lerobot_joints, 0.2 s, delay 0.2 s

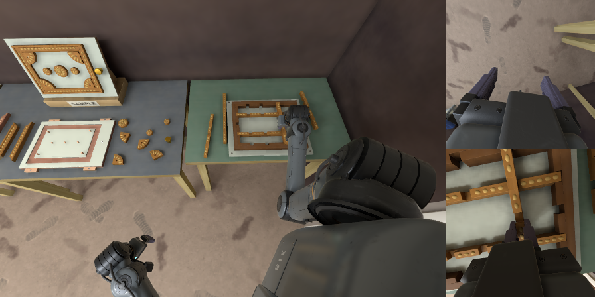R joints -1 -4 70 104 -8 -79 -6, 207 -651 862, 15 -32 -94, -83 -56 6, 17. L joints 1 0 -12 95 2 -96 10, 431 168 827, 0 0 -100, 0 -100 0, 94. Torso joints 525. Base. Head -58 64. Camera 193 -53 1637, 24 -37 -90, -84 -54 0
{"right_j1.pos": -1.4, "right_j2.pos": -4.5, "right_j3.pos": 69.8, "right_j4.pos": 104.3, "right_j5.pos": -8.2, "right_j6.pos": -79.1, "right_j7.pos": -6.0, "right_grip.pos": 18, "left_j1.pos": 0.9, "left_j2.pos": 0.1, "left_j3.pos": -11.9, "left_j4.pos": 95.0, "left_j5.pos": 2.4, "left_j6.pos": -95.9, "left_j7.pos": 9.6, "left_grip.pos": 100, "t1.pos": 525.1, "forward.pos": 0.0, "left.pos": 0.0, "turn_left.pos": 0.0, "pan.pos": -57.6, "tilt.pos": 63.9}

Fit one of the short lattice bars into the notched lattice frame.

{"right_j1.pos": 3.9, "right_j2.pos": -5.6, "right_j3.pos": 77.0, "right_j4.pos": 102.3, "right_j5.pos": -12.0, "right_j6.pos": -78.7, "right_j7.pos": -9.5, "right_grip.pos": 0, "left_j1.pos": 0.9, "left_j2.pos": 0.1, "left_j3.pos": -11.9, "left_j4.pos": 95.0, "left_j5.pos": 2.3, "left_j6.pos": -95.9, "left_j7.pos": 9.5, "left_grip.pos": 100, "t1.pos": 525.1, "forward.pos": -0.1, "left.pos": 0.1, "turn_left.pos": 0.0, "pan.pos": -57.6, "tilt.pos": 63.9}
